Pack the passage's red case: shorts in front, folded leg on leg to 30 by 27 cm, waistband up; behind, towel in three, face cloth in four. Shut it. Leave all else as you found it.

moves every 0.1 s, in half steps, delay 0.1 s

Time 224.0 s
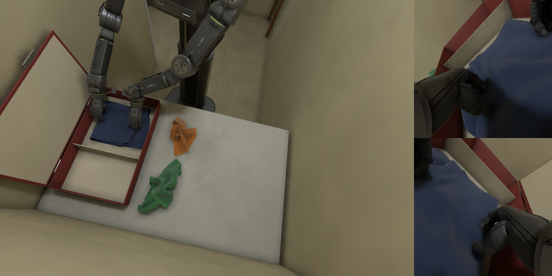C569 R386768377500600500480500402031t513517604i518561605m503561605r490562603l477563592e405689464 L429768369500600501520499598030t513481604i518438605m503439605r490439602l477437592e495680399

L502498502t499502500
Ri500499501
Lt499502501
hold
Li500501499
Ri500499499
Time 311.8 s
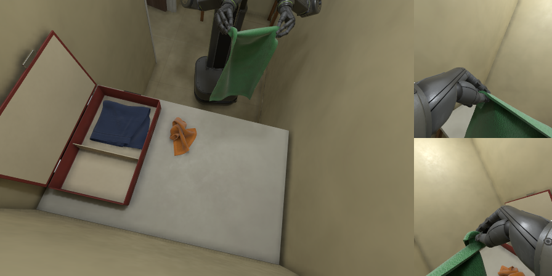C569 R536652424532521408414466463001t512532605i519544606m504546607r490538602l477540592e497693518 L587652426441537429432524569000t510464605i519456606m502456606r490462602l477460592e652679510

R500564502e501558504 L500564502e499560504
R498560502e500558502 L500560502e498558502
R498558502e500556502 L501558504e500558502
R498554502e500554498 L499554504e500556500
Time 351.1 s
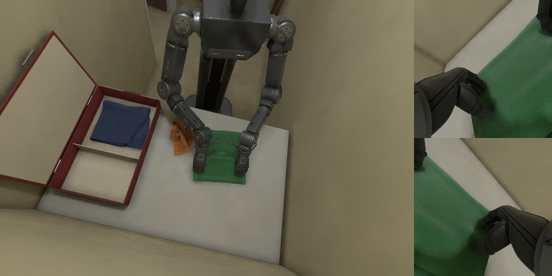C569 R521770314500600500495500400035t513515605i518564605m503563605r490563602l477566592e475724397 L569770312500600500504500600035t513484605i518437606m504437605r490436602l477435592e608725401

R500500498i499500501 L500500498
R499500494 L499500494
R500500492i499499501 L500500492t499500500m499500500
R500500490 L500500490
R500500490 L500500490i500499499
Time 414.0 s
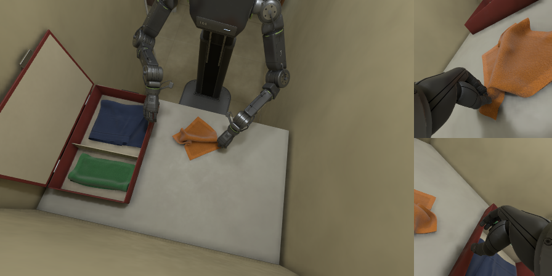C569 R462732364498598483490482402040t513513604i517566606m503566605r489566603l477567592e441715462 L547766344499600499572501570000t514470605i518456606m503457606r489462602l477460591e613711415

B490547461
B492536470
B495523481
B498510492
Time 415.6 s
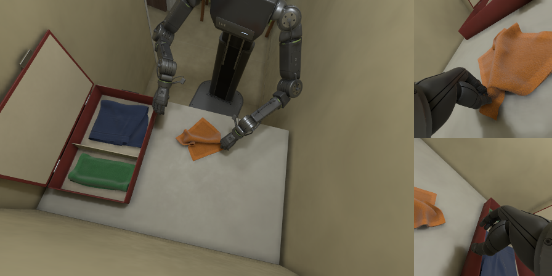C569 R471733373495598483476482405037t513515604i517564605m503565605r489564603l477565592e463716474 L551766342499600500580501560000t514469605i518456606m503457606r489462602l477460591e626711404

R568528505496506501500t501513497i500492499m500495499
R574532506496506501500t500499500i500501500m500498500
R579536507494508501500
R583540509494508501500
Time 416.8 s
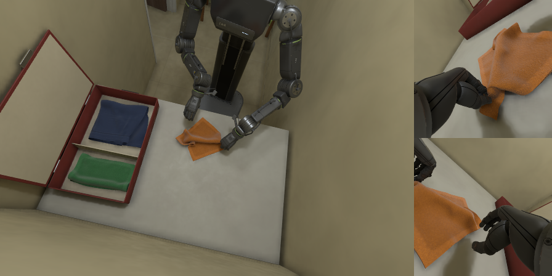C569 R507751375493598481464480409033t513517604i517563605m503562605r489563603l477565592e492728474 L551766342499600500580501560000t514469605i518456606m503457605r489462602l477460591e626711403

R556552508515512493500
R542550508515512493500
R530548507515510493500
R519544504513508493500
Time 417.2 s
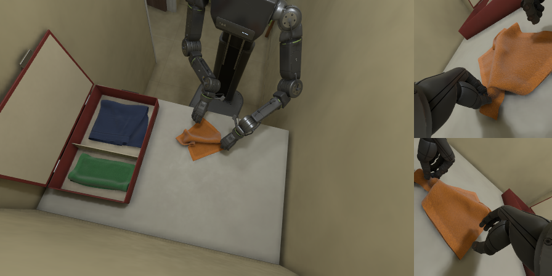C569 R518760376495599489456488411033t513517604i517563605m503562605r489563603l477565592e501729471 L551766342499600500580501560000t514469605i518456606m503457605r489462602l477460591e626711403

R511532504509506494500
hold
hold
hold
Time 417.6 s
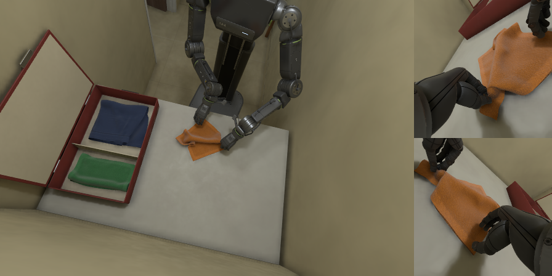C569 R521767377498600496452496413033t513517604i517563605m503562605r489563603l477565592e504729470 L551766342499600500580501560000t514469605i518456606m503457605r489462602l477460591e626711403

hold
hold
hold
R498498500
R496498501
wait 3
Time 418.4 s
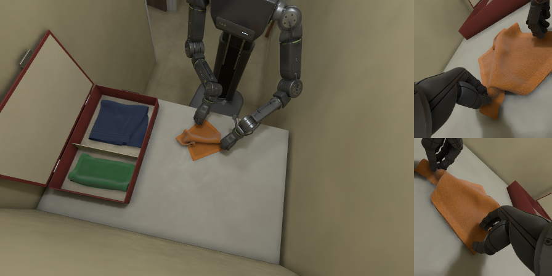C569 R521767377499600497451496413033t513517604i517563605m503562605r489563603l477565592e504729470 L551766342499600500580501560000t514469605i518456606m503457605r489462602l477460591e626711403

R498500502
R500508502
R500516502
R500524502
R498526502
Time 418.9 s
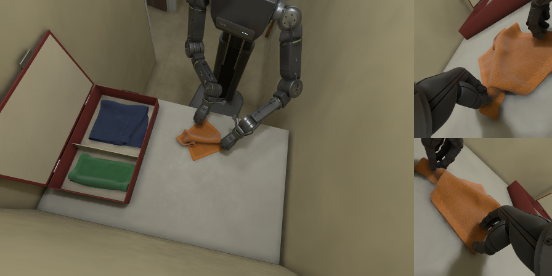C569 R521769377499600497452496413033t513517604i517563605m503562605r489563603l477565592e504729470 L551766342499600500580501560000t514469605i518456606m503457605r489462602l477460591e626711403

R498520502
R498512502
hold
R498506502
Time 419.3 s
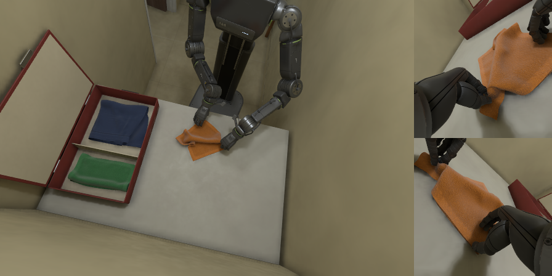C569 R521771377499600496452496413033t512517604i517563605m503562605r489563603l477565592e504729470 L551766342499600500580501560000t514469605i518456606m503457605r489462602l477460591e626711403

hold
R498504502m500500501
Rt501499501i501499500
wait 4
Rt500505500i499494500m500494500r500494499l500495500
R498504502
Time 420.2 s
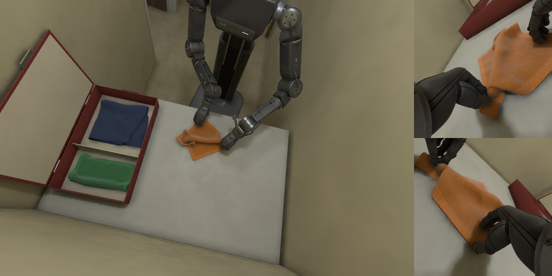C569 R521771377499600497452496413032t512517605i518562605m503562606r489563603l477564592e504729470 L551766342499600500580501560000t514469605i518456606m503457605r489462602l477460591e626711403

Ri500494500m500494500r500494500l500495500
Rt501506500i500494500m500494500r500495500l500495500
Rt501506500i500494500m500494500r500495500l500495500
Rt501506500i500494500m500494500r500495500l500495500
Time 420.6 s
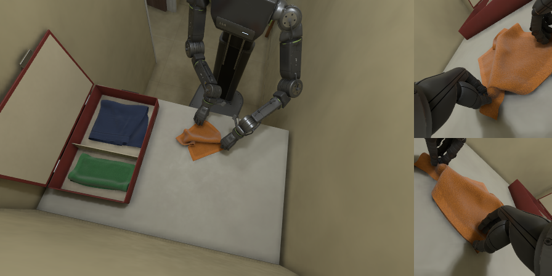C569 R521771377499600497452496413023t512519605i518555606m503555606r489556602l476558592e504729470 L551766342499600500580501560000t514469605i518456606m503457605r489462602l477460591e626711403

Rt500506500i500494500m500494500r500495500l500495500
Rt500507500i500493500m500494500r500495500l500495500
Rt500507500i500493500m500494500r500495500l501495500
R499504504t500508500i500493499m500494500r500495500l501494500
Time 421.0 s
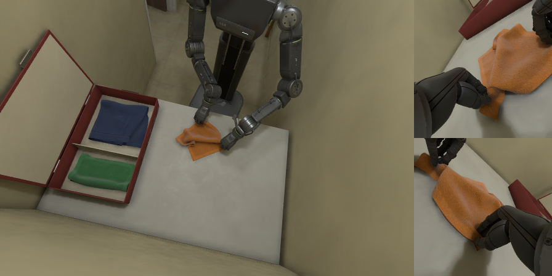C569 R521771377499600496452496413009t512526605i518547606m503547606r489549602l476551592e504729470 L551766342499600500580501560000t514469605i518456606m503457605r489462602l477460591e626711403

Rt501508499i500492498m500494499r500495500l500495500
Rt501506499m500494499r500495500l500495500
R496504503t501512497m500497499r500493500l500493500
Rt503526490i498487495m501493497
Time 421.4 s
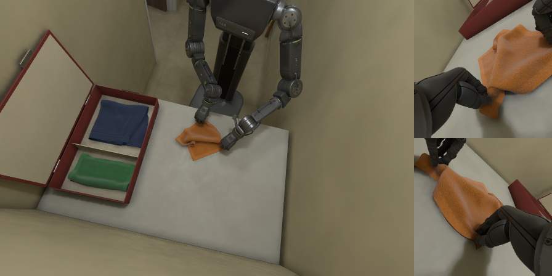C569 R521771377499600496452496413002t512528606i518543606m503542606r489542602l477545592e504729470 L551766342499600500580501560000t514469605i518456606m503457605r489462602l477460591e626711403

Rt505538480i497480490m501490494
Rt506541476i497478488m501489493
Rt506540477
hold
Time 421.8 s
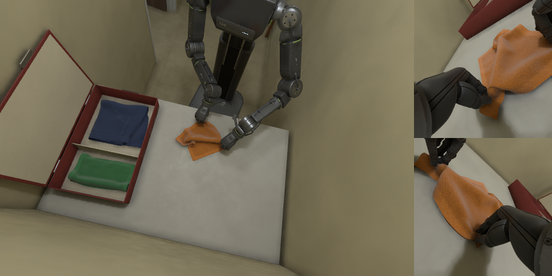C569 R521771377499600496452496413001t512530605i518543606m503543606r489538602l477540592e504729470 L551766342499600500580501560000t514469605i518456606m503457605r489462602l477460591e626711403

hold
R499504504
hold
R498506502
hold
R498504502i497478489
hold
hold
Rt506540477
Ri497478488
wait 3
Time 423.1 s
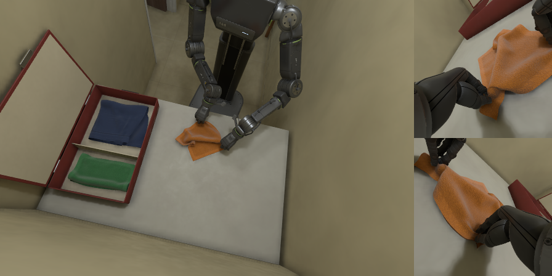C569 R521771377499600496452496413000t512530605i518543606m503543606r489538602l477540592e504729470 L551766342499600500580501560000t514469605i518456606m503457605r489462602l477460591e626711403

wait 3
R499506504
hold
hold
R492492501496500503500m502487493 L500492502496498503500
R485476499493500505500 L503484504493494507500
R480460494489500508500 L505478503490492510500
R478448492485500509500 L503472506488490512500
R476442492483500509500 L503468506487488515500
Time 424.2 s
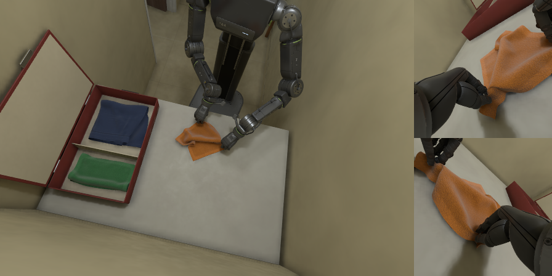C569 R519768376496600493452492413000t512530605i518543606m502543606r489538602l477540592e503729471 L551765342496600497579505561000t514469605i518456606m503457606r489462602l477460591e628711405

R474438491480500510500 L503462506487486517500
R472436491480498512500 L503458506485486517500
R472432491478496512500 L501452506485486517500
R470430491478492510500 L501446506481484518500
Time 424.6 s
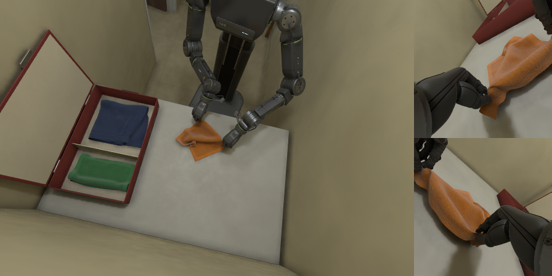C569 R515759374491598484453481414000t512531605i518543606m502543606r489538602l477540592e501729472 L552759342488599489573516566000t514469605i518456606m503457606r489462602l477460591e632712409

R468428490476488511500e454496507 L500440508479484518500
R466428490476484511500 L498434511479482518500
R464428491474484511500 L496426511477482519500
R464426493474482511500 L494422509477482519500
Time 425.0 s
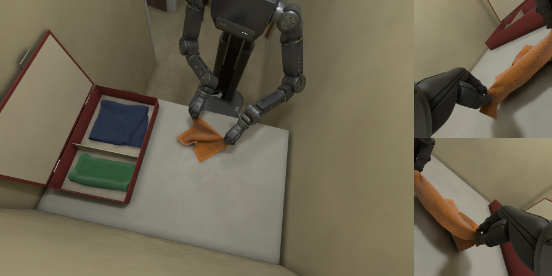C569 R510747372486595471459467415000t512531605i518544606m502543606r489538602l477540592e495729473 L551750343480595477565530570000t514469605i518456606m503456606r489462602l477460591e635715415

R464424495474484511500 L494418509477482519500
R467422496474484511500 L492414512477482519500
R469422496473486509500 L494414511477482517500
R471420497475486509500 L494414511477484517500
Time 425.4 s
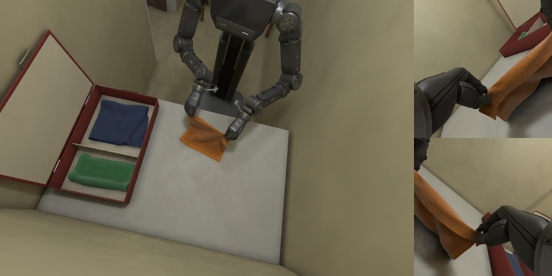C569 R505735370484588456470453417000t512531605i519544606m502543606r489538602l477540592e487727475 L550737344473589464554545571000t514468605i518455606m503456606r489462602l477460591e633719422

R471420499477488506500e454484503 L494414511476488515500
R474420501477490506500e457484500 L494416511478490512500
R476420501479492506500e461484497 L494416511478490512500
R478424500479494506500e467486496 L496420511480490510500
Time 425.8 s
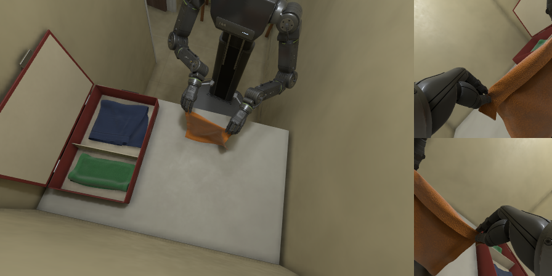C569 R501722368484581443478441422000t513532605i519545606m502543606r489538602l477540592e480725476 L548723345469581451544558568000t514468605i518455606m503456606r489462602l477460591e630723427

R480426502481494506500 L496422511481492510500
R480430502481494506500 L496426511483492509500
R482434503483494505500 L496430511483494509500
R484440503485496505500 L496436511485494509500
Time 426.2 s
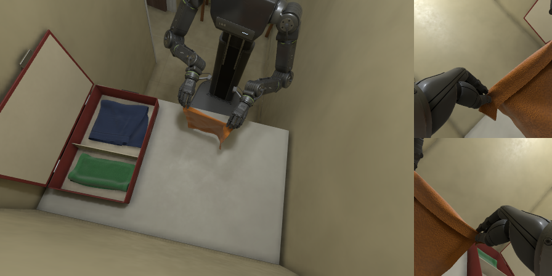C569 R498710368484574434483432428000t513532605i519545606m502544606r489538602l477540592e475723475 L547710347466574441537568564000t514468605i518455606m503456606r489462602l477460591e625725428

R487448505487496505500 L498444509487494507500
R489464504 L501462506491496504500
hold
R494492501498500500500
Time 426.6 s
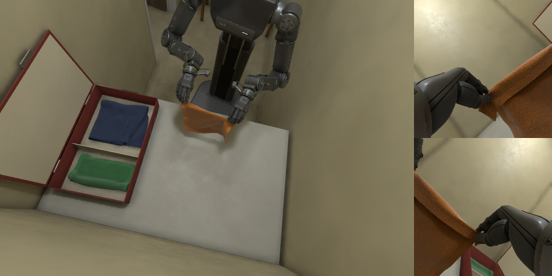C569 R497702368485568429486427433000t513532605i519545606m502544606r489538602l477540592e472722474 L546701348465568436532573560000t514468605i518455606m503456606r489462602l477460591e621726429

L502496500
hold
hold
hold
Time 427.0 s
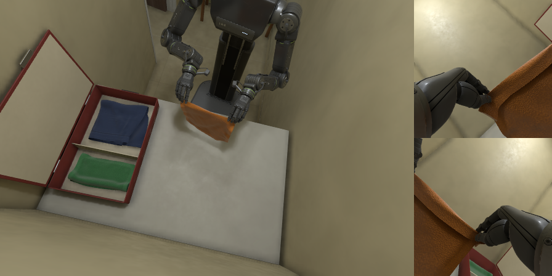C569 R496700368485567427487426434000t513532605i519545606m502544606r489538602l477540592e472721474 L546699348465567434531574559000t514467605i518455606m503456606r489462602l477460591e621726429

hold
hold
hold
hold
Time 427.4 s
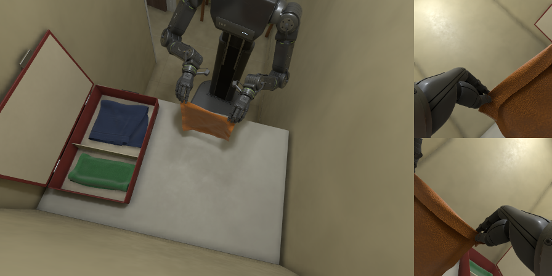C569 R496700368485567427487426434000t513532605i519545606m502544606r489538602l477540592e472721474 L546699348465567434531574559000t514467605i518455606m503456606r489462602l477460591e621726429

hold
hold
hold
hold
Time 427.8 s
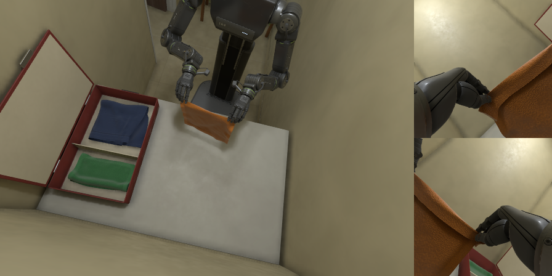C569 R496700368485567427487426434000t513532605i519545606m502544606r489538602l477540592e472721474 L546699348465567434531574559000t514467605i518455606m503456606r489462602l477460591e621726429

hold
hold
hold
hold
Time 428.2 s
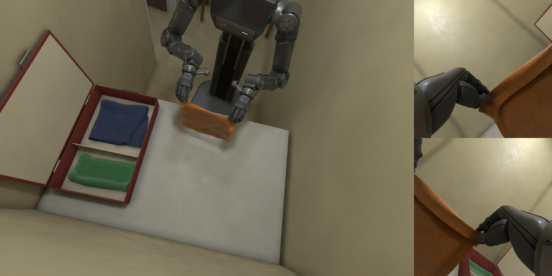C569 R496700368485567427487426434000t513532605i519545606m502544606r489538602l477540592e472721474 L546699348465567434531574559000t514467605i518455606m503456606r489462602l477460591e621726429

hold
hold
hold
hold
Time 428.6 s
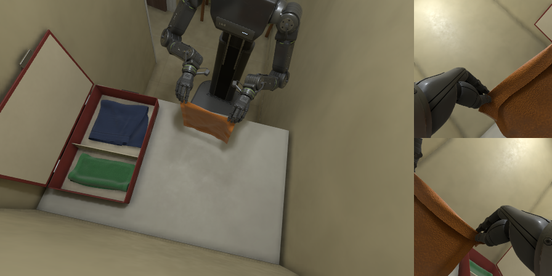C569 R496700368485567427487426434000t513532605i519545606m502544606r489538602l477540592e472721474 L546699348465567434531574559000t514467605i518455606m503456606r489462602l477460591e621726429

hold
hold
hold
hold
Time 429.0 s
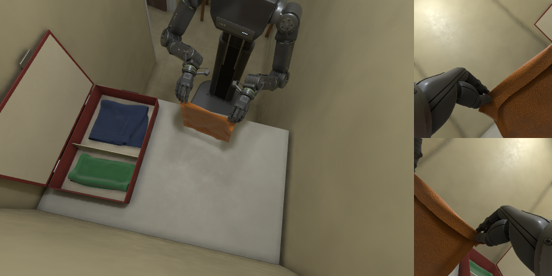C569 R496700368485567427487426434000t513532605i519545606m502544606r489538602l477540592e472721474 L546699348465567434531574559000t514467605i518455606m503456606r489462602l477460591e621726429

hold
hold
hold
hold
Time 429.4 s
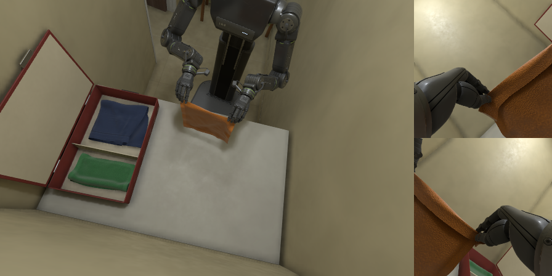C569 R496700368485567427487426434000t513532605i519545606m502544606r489538602l477540592e472721474 L546699348465567434531574559000t514467605i518455606m503456606r489462602l477460591e621726429

hold
hold
hold
hold
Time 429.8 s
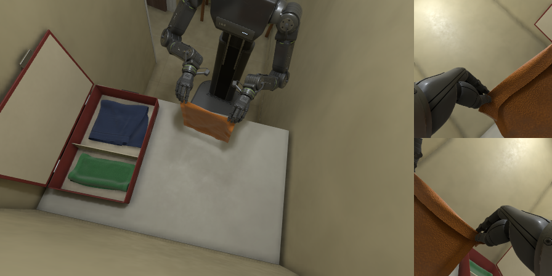C569 R496700368485567427487426434000t513532605i519545606m502544606r489538602l477540592e472721474 L546699348465567434531574559000t514467605i518455606m503456606r489462602l477460591e621726429

hold
hold
hold
hold
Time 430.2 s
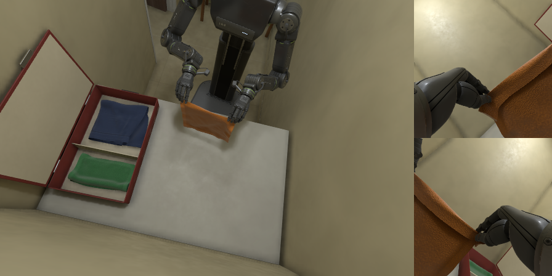C569 R496700368485567427487426434000t513532605i519545606m502544606r489538602l477540592e472721474 L546699348465567434531574559000t514467605i518455606m503456606r489462602l477460591e621726429

hold
hold
hold
hold
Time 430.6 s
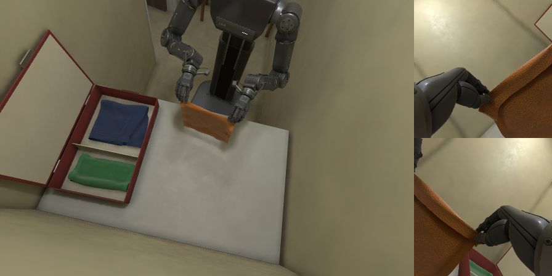C569 R496700368485567427487426434000t513532605i519545606m502544606r489538602l477540592e472721474 L546699348465567434531574559000t514467605i518455606m503456606r489462602l477460591e621726429

hold
hold
hold
hold
